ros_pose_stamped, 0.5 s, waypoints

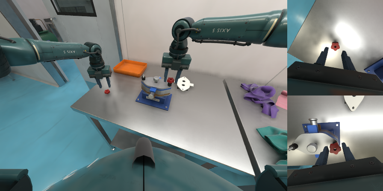R 503 -134 159, 1 0 -100, -18 -98 0, 42. L 573 239 66, -1 1 -100, 14 -99 -1, 42. Base. Head 0 45. Camera 111 0 436, 71 0 -70, 0 -100 0
right_pose: {position: {x: 0.5027, y: -0.1342, z: 0.1594}, orientation: {x: -0.996, y: 0.092, z: -0.003, w: 0.002}}
right_gripper: {position: 0.0422}
left_pose: {position: {x: 0.5732, y: 0.2386, z: 0.0655}, orientation: {x: -0.998, y: -0.069, z: 0.005, w: 0.004}}
left_gripper: {position: 0.0421}
base: {forward: 0.0000, left: 0.0000, turn_left: 0.000}
head: {pan: 0.001, tilt: 0.780}

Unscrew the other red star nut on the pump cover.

right_pose: {position: {x: 0.5027, y: -0.1338, z: 0.1582}, orientation: {x: -0.947, y: 0.322, z: -0.001, w: 0.001}}
right_gripper: {position: 0.0022}
left_pose: {position: {x: 0.5732, y: 0.2386, z: 0.0659}, orientation: {x: -0.998, y: -0.069, z: 0.005, w: 0.004}}
